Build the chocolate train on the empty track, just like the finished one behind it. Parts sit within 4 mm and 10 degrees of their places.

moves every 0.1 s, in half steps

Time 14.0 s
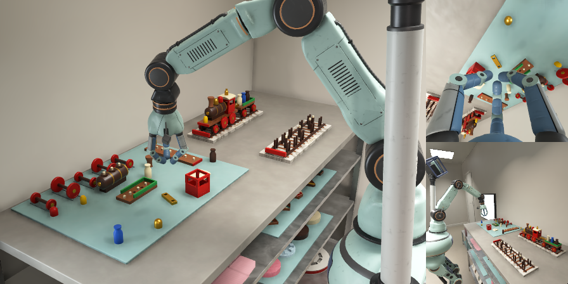C523 R472636530498598518410491542004t500486643i507504641m493504641e548535494

R463524565506534510500i509505504
R463524565507534512500
R461524566507534512500t500497501
R461526566507534515500m498501500
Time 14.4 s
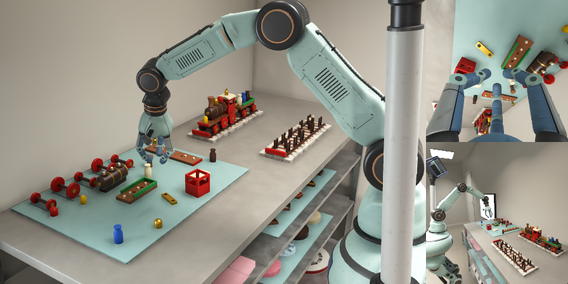C523 R464641545496597523425482563026t500479646i518510647m482510647e540543500

R462526568507534515500
R462524568507532515500
R461526566506532517500
R461526566506532517500
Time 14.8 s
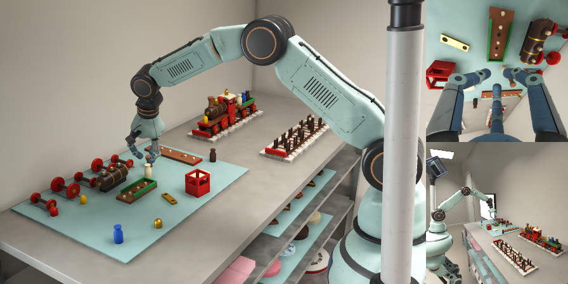C523 R455647560491595528446471579026t500479646i518511647m482511646e534553507

R461526569507532519500
R462524568507532519500
R461524566507530519500
R461526566507530522500
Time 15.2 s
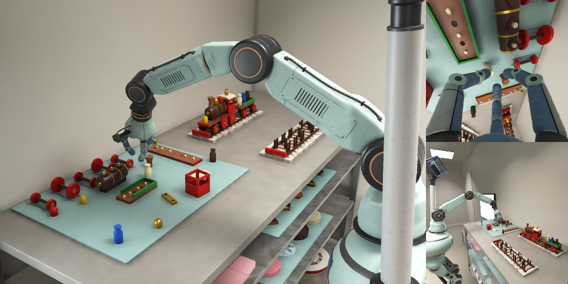C523 R446652575486592535471462588026t500479646i518511647m482511646e528565513

R462526568507530522500
R461524566507528522500
R464524563508526524500
R468522555507522522500
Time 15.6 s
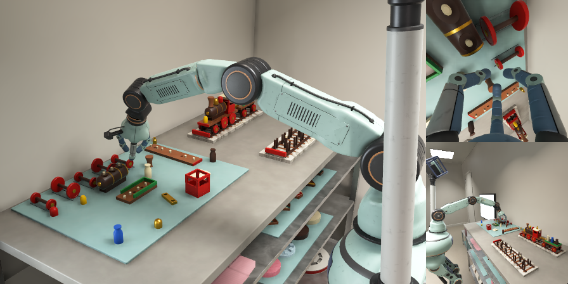C523 R438657589479588543497456590026t500479646i519511647m482511646e524580519

R478522537505514516500
R487522520504508510500
R494512509
hold
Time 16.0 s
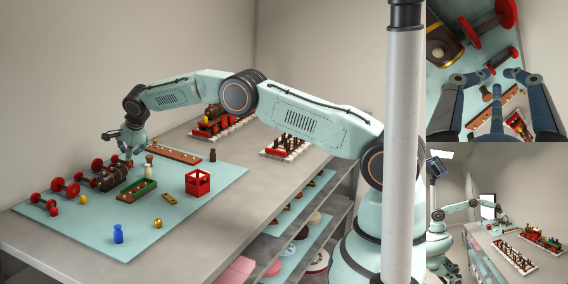C523 R436661594476586545504454589026t500479646i519511647m482511646e523588521

hold
hold
hold
R500508500
R499516503
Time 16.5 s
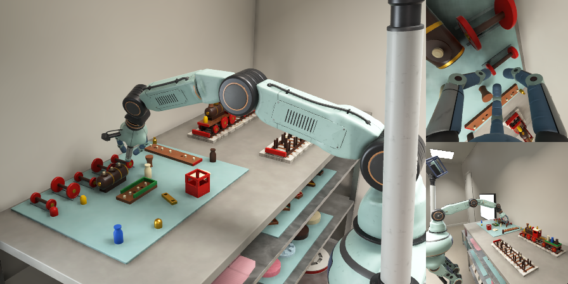C523 R436661594476586546504454589026t500479646i519511647m482511646e523588521

R499524503
R499528503t500505500i495497500m505497500
R500526500t500510500m508495500
R500520500t500505500m504498500
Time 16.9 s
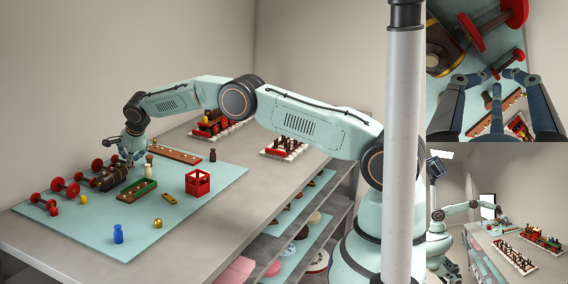C523 R436667594476586546504454589019t500483647i516509647m485509647e522591522

Rt500505500i495497500m505497500
R500504500t500501499i496498498m503498498
hold
hold
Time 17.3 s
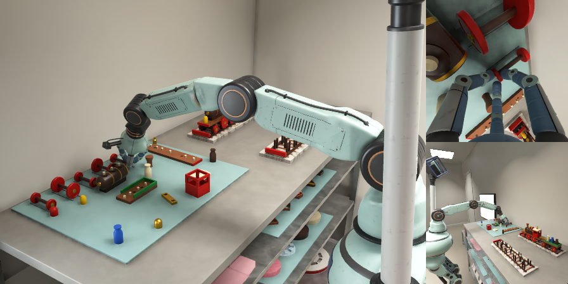C523 R436668594476586546504454589014t500486646i514508647m487507647e522592522

hold
hold
hold
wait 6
R500492500
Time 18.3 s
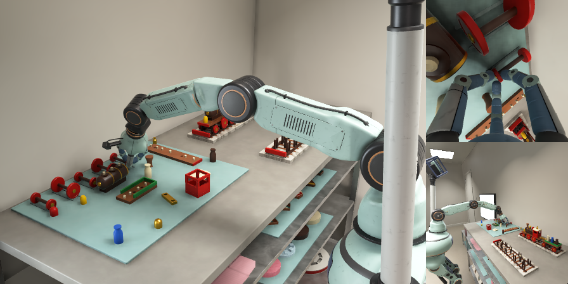C523 R436668594476586546504454589012t500486646i514508646m488506645e522592522

R500482500
R500470500
R500466500
R500468500
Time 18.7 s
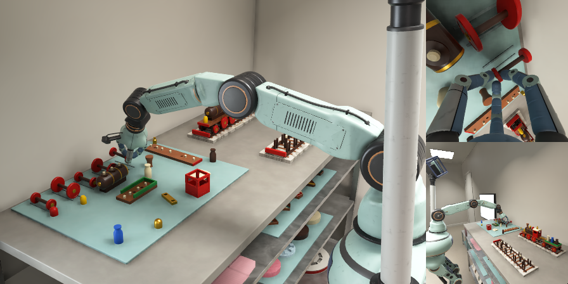C523 R436662594476586546504454589012t500486646i514508646m488506645e523589521

R500478500
R500488500
hold
hold
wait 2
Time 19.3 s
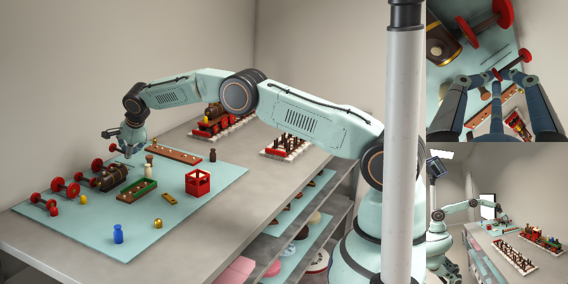C523 R436659594476586546504454589012t500486646i514508646m488506645e523587521

R503486501
R508472502499500498500
R528468506495498496500
R550476512493496493500
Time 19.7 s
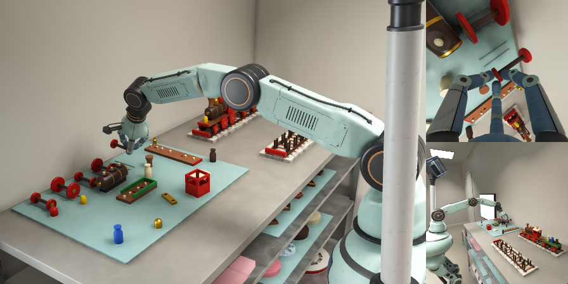C523 R438655595477587544503455589012t500486646i514508646m488506645e525583522

R572484517489496490500
R588494521487494487500
R599498523485494488500
R605498524486496490500
